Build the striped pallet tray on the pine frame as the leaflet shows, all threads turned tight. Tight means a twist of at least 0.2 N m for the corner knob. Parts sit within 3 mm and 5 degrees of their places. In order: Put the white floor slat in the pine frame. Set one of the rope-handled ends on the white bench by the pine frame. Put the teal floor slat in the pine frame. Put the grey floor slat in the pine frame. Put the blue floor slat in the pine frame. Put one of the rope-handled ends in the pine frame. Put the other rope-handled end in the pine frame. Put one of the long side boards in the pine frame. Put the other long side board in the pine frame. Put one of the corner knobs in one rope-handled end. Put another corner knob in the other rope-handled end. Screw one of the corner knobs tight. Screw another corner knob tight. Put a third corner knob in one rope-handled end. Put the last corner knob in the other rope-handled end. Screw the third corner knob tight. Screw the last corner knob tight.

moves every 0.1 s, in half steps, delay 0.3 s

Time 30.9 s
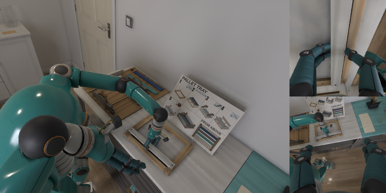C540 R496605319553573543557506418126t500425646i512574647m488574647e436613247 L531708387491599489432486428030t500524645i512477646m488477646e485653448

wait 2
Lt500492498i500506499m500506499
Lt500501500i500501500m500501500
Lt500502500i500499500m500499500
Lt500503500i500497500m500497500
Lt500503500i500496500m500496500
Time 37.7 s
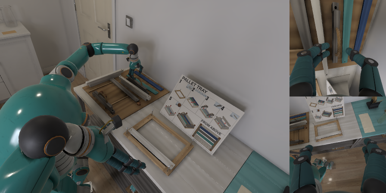C540 R496605319553573543557506418126t500425646i512574647m488574647e436613247 L505682520518597517571475566041t500530646i512471647m488471647e421638517

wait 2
L506512500t500495500i500506500m500505500
L511526503499500499500
L511534506t500495500m500505500
L510532507t500495500i500505500m500505500
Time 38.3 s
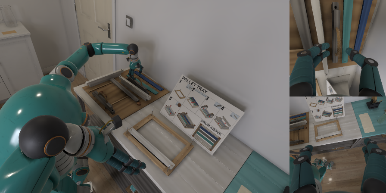C540 R496605319553573543557506418126t500425646i512574647m488574647e436613247 L505682520518597517571475566041t500530646i512471647m488471647e421638517

L506528506501500499500t500497499i500503499m500502499
L503520503t500492497i500507498m500506498
L501510501t500498499i500502499m500502499
Lt500494498i500505499m500505499
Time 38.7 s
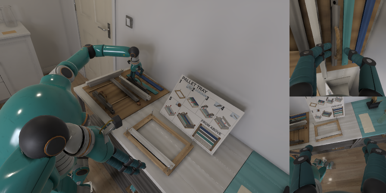C540 R496605319553573543557506418126t500425646i512574647m488574647e436613247 L508688521519597516571475566030t500524646i512477647m488477647e423641517

Lt500502502i500498501m500500501
Lt500499500i500502500m500501500
Lt500503502i500498501m500498501
Lt500502501
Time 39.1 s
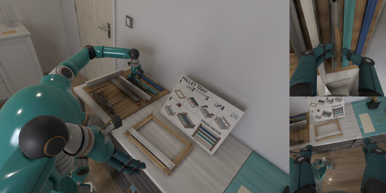C540 R496605319553573543557506418126t500425646i512574647m488574647e436613247 L508691521519597517570475566019t500518644i512482645m488481645e422642517

Li500498501
hold
Lt500496500i500504500m500503500
Lt500495500i500505500m500504500
Lt500495500i500505500
Lt500495500i500505500m500504500
Lt500495500i500505500m500504500
Lt500495500i500505500m500504500
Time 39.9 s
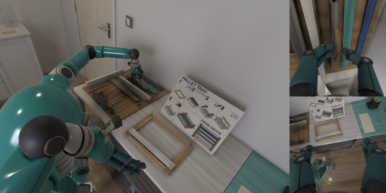C540 R496605319553573543557506418126t500425646i512574647m488574647e436613247 L508691521519597517570474566017t500517645i512484647m488483646e422642517

Lt500495500i500505500m500504500
Lt500495500i500505500m500504500
Lt500495500i500505500m500504500
Lt500496500i500505500m500504500
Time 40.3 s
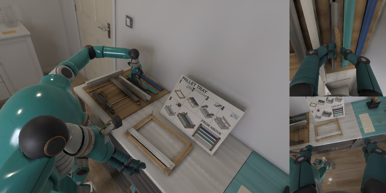C540 R496605319553573543557506418126t500425646i512574647m488574647e436613247 L508691521519597517570474566006t500512645i512489647m488487646e422642517

L500498500t500497500m500504500
L500488500m500504500
L500478500m500502500
L500464500t500495498i500505498m500502499
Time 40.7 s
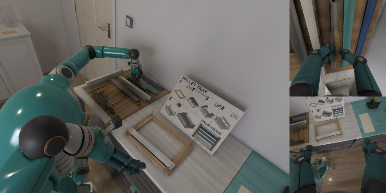C540 R496605319553573543557506418126t500425646i512574647m488574647e436613247 L508691521519597517570474566000t500506646i512494647m488491646e422642517

L500456500t500491495i500508496m500504497
L500460500t500489494i500510495m500506496
L500468500m500506497
L500482500
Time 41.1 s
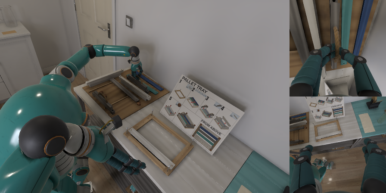C540 R496605319553573543557506418126t500425646i512574647m488574647e436613247 L508685522519597517570474566000t500505646i512495647m488493646e423641517

hold
hold
L501482493500504500500m500505498
L502466484500508500500
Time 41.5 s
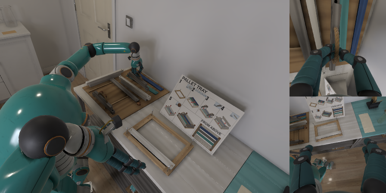C540 R496605319553573543557506418126t500425646i512574647m488574647e436613247 L508680521519597517570474566000t500503644i512496646m488495645e423638516

L500462472500516500500
L499468459499524501500
L499480448500530500500
L499492439500534500500
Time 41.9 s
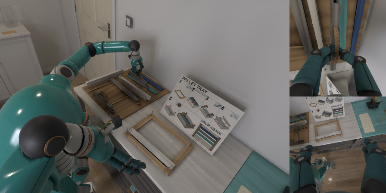C540 R496605319553573543557506418126t500425646i512574647m488574647e436613247 L508675519520597516573474563000t500503644i512496646m488495645e424637516

L499498436500534500500
L499498436499536501500
L501500438499536501500
L501500438500536500500
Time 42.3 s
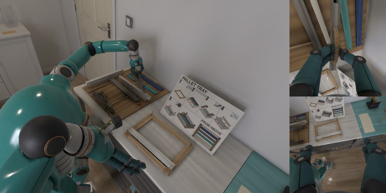C540 R496605319553573543557506418126t500425646i512574647m488574647e436613247 L508672507523597511586474544000t500503644i512496646m488495645e424636516

L499500436500536500500
L501500438500536500500
L501502438500536500500
L499502436499536501500
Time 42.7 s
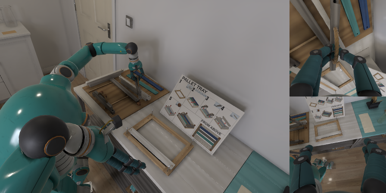C540 R496605319553573543557506418126t500425646i512574647m488574647e436613247 L508672493525597505595474519000t500503644i512497646m488495645e426637516

L499502436499536501500
L501502438500536500500
L501502438500536500500
L502502436500536500500
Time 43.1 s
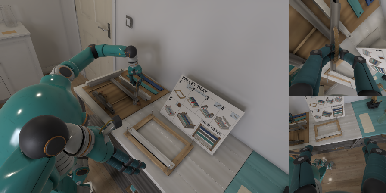C540 R496605319553573543557506418126t500425646i512574647m488574647e436613247 L508672478525597498596475492000t500503644i512497646m488495645e430639515

L502500436499536499500
L501502438497536500500
L501506438499536501500
L501514441500534500500
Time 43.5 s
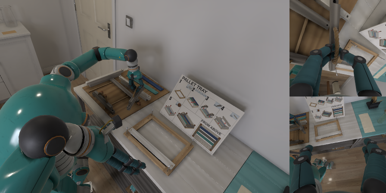C540 R496605319553573543557506418126t500425646i512574647m488574647e436613247 L508672464524597492590475466000t500503644i512497646m488495645e437641512

L500534446500530500500
L500550455499524499500
L499554467499518499500
L500550480500512500500
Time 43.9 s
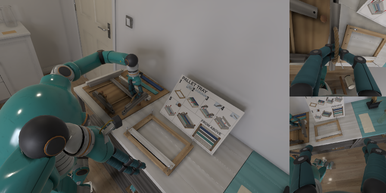C540 R496605319553573543557506418126t500425646i512574647m488574647e436613247 L508675451521597485578475443000t500503644i512497646m488495645e444644508

L500542489500506500500
L499532493500504500500
L499518496
hold
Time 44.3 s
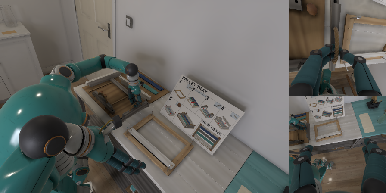C540 R496605319553573543557506418126t500425646i512574647m488574647e436613247 L508687444519597483571475434000t500503644i512497646m488495645e447651506

hold
hold
hold
hold
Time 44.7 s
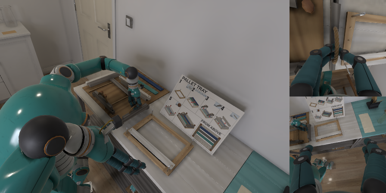C540 R496605319553573543557506418126t500425646i512574647m488574647e436613247 L507690443519597483570474433000t500503644i512497646m488495645e446654506

hold
L500506500
L500514500
L500516500
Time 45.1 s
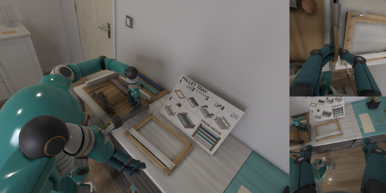C540 R496605319553573543557506418126t500425646i512574647m488574647e436613247 L507690443519597483570474433000t500503644i512497646m488495645e446654506

L500514500
L500508500
L500502500
hold
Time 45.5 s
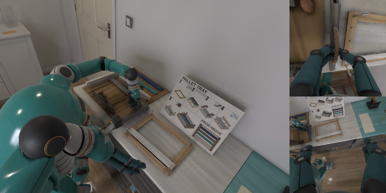C540 R496605319553573543557506418126t500425646i512574647m488574647e436613247 L507693443519597483570475433000t500503644i512497646m488495645e446655506

hold
Lt500498499i500502499m500501500
Lt500503501i500498500m500498501
Lt500512501i500490500m500489501
Lt500517501i500486500m500484501
Li500486501m500485501
Li500491500m500493500
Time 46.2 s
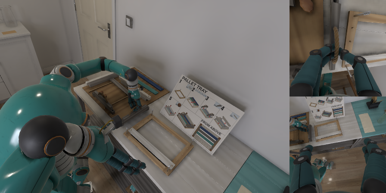C540 R496605319553573543557506418126t500425646i512574647m488574647e436613247 L507694443519597483570474433000t500504644i512496646m488494645e446655506

Li500495500m500498500
Li500498500
hold
hold
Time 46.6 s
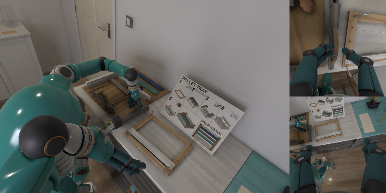C540 R496605319553573543557506418126t500425646i512574647m488574647e436613247 L507693443519597483570474433022t500520645i512482647m488479647e446655506

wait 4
L499490501
L494472506
L493456507
L493448507
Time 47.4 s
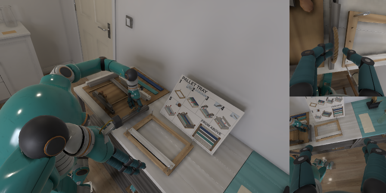C540 R496605319553573543557506418126t500425646i512574647m488574647e436613247 L507693443519597483570475433024t500521645i512480647m488480646e446655506

L496450504
L499460501
L500474500
hold
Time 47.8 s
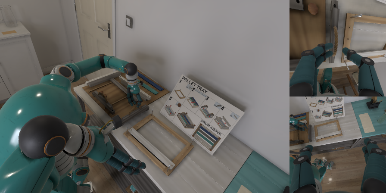C540 R496605319553573543558506418126t500425646i512574647m488574647e436613247 L506683445519597483570474433024t500521645i512480647m488480646e446651507

hold
hold
Lt500503501i500497501m500498501
Lt500516505i500484504m500485504
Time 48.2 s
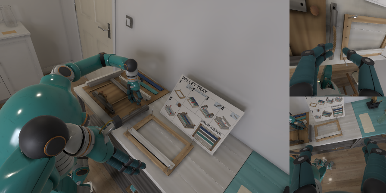C540 R496605319553573543557506418126t500425646i512574647m488574647e436613247 L506679445519597483570474433024t500521645i512480647m488480646e446648507

Lt500535505i500470504m500466505
Lt500543501i500455500m500458501
Lt500537496i500464497m500460496
Li500473496
Lt500514496i500487496
Lt500508498i500493498
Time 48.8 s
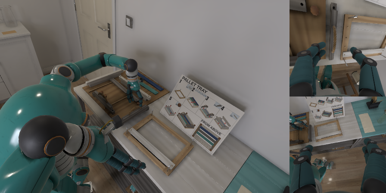C540 R496605319553573543557506418126t500425646i512574647m488574647e436613247 L506679445519597483570474433094t500557650i512445651m488445651e446648507

hold
Lt500501500
L501496507501496499500t500490500i500509500m500508500
L501490518504490496500t500487500i500512500m500512500
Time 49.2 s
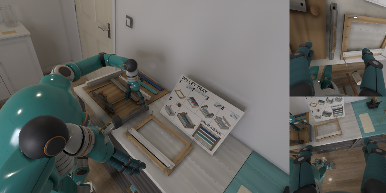C540 R496605319553573543557506418126t500425646i512574647m488574647e436613247 L506679445519597483570474433126t500575646i512427647m488427647e446648507

L501484530509484494500t500489500i500511500m500511500
L501482541510476493500t500491499i500511499m500511499
L502486551510472490500t500493500i500511500m500511500
L502492554511470489500t500493500i500511500m500511500
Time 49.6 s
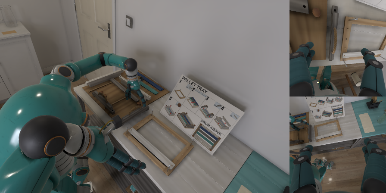C540 R496605319553573543557506418126t500425646i512574647m488574647e436613247 L506678447521597485572474435117t500568646i512434647m488434647e446647507

L502496557511468489500t500494500i500512500m500512500
L502502559510468487500t500493500i500512497m500512497
L505506562507468487500t500493500i500512493m500512493e460486517
L504510564503468489500t500492499i500513486m500513486
